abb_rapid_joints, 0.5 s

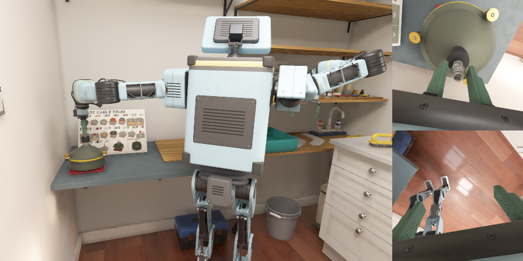R joints -20 116 28 126 108 -76 46, 326 -348 1117, 0 0 -100, 0 -100 0, 110. L joints 100 140 -95 83 88 -86 -108, -92 761 1016, 0 0 -100, -78 -63 0, 31. Torso joints 519. Base. Camera -1109 -191 1359, 92 30 -25, 31 -95 3
T_ROB_R: MoveAbsJ [-19.9,116.0,28.5,126.1,108.5,-76.1,46.1], vmax, fine, tool0;
T_ROB_R: g_MoveTo 110.0;
T_ROB_L: MoveAbsJ [99.9,140.1,-95.4,82.9,88.2,-86.4,-108.0], vmax, fine, tool0;
T_ROB_L: g_MoveTo 30.7;
Set_torso [519.4];
Set_base [0.0,0.0,0.0];

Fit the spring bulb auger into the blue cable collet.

T_ROB_R: MoveAbsJ [-20.0,115.9,28.5,126.1,108.5,-76.1,46.0], vmax, fine, tool0;
T_ROB_L: MoveAbsJ [96.6,140.4,-90.1,84.5,90.3,-89.9,-106.9], vmax, fine, tool0;
T_ROB_L: g_MoveTo 69.7;
Set_base [0.1,-0.1,0.0];
